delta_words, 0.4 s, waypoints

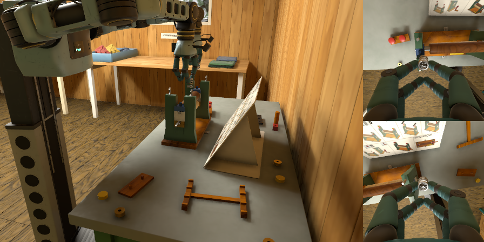R 15 184 918, 0 100 0, -46 0 -89, 14, tips 18 -16 131, 19 15 131, -19 6 128, -19 -7 127. L 63 178 1262, 0 100 0, -33 0 -94, 14, tips 18 15 131, 19 -16 131, -19 -6 128, -19 7 128. Base. Camera 481, 0 36 93, 100 -1 0

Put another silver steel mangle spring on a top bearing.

R left 35 down 8 away 68 ccw 11 close 14t500508496i500485494m500497498r500503498 L down 41 away 14 ccw 3 close 14t500491497i500515494m500505498r500495498 B500500500
